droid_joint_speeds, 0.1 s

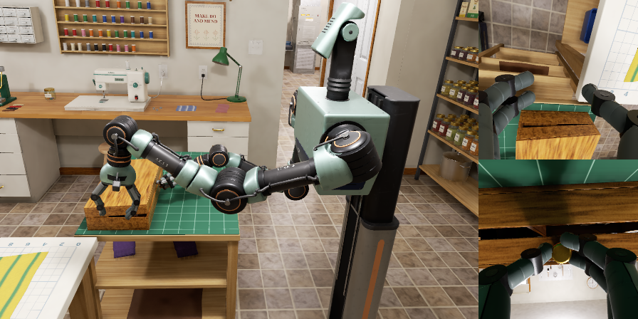R joints -3 1 120 2 -54 -90, 590 -238 943, 90 2 -44, -2 100 0, 10, tips 0 -13 144, 12 10 146, -12 17 146. L joints 60 -14 62 -10 -114 -167, 669 117 1032, 14 0 -99, 98 10 14, 50, tips 0 34 145, 12 -33 146, -12 -33 146. Torso joints 700. Base. Camera 410 1027 1582, -8 -92 -40, -100 7 3

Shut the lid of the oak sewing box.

[-0.03, 0.00, 0.00, 0.00, 0.04, 0.00, 1.00, 0.000, 0.000, 0.000, 0.000, 0.000, 0.000, 0.000, 0.000, 0.000, 0.00, 0.00, 0.01, 0.00, 0.00, 0.00, 0.60, 0.000, 0.000, 0.000, 0.000, 0.000, 0.000, 0.000, 0.000, 0.000, 0.000, 0.000, 0.000, 0.00]
